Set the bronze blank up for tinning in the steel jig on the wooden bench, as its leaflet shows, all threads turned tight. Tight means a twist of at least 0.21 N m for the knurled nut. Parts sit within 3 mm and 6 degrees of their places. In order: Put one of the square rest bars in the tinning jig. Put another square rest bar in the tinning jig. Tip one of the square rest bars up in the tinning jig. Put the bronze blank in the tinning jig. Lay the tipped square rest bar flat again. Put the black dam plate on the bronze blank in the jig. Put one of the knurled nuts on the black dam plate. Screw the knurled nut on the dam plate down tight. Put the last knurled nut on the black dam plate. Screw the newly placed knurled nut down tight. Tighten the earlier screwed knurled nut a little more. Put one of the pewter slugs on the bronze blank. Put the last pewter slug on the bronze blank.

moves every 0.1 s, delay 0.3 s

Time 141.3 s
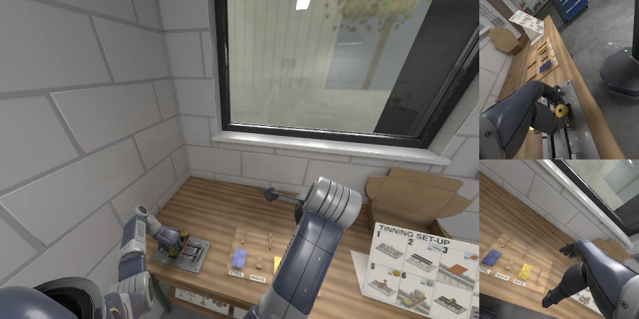C530 R543600328500600500531500595096t515488623i521606624m504606625r487607622l472604602e499600261 L425681353502600500405502531023t516473624i523435626m506436626r490457555l478458551e429624297

L500500500500537502500
L500500500500524502500
L500500499500511501500
hold
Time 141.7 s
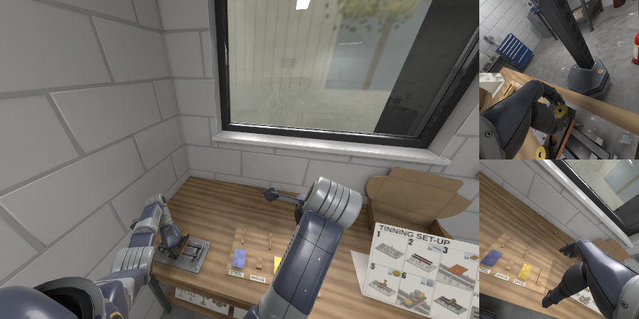C530 R543600328500600500531500595096t515488623i521606624m504606625r487607622l472604602e499600261 L425681353502600499445502584023t516473624i523435626m506436626r490457555l478458551e430614307

hold
L500500500
hold
hold
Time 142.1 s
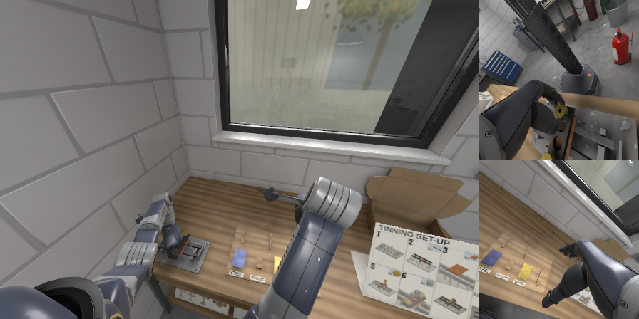C530 R543600328500600500531500595096t515488623i521606624m504606625r487607622l472604602e499600261 L425681353502600499454502589023t515473624i523435626m506436626r490457555l478458551e430614308

L500500499501499502500t499494499i499504499m500503499
L500500499501496502500t499500500i500501500m500501500
L499500500500486502500t500502500i500498500m500499500
L499501500500475502500t500503500i500497500m500497500
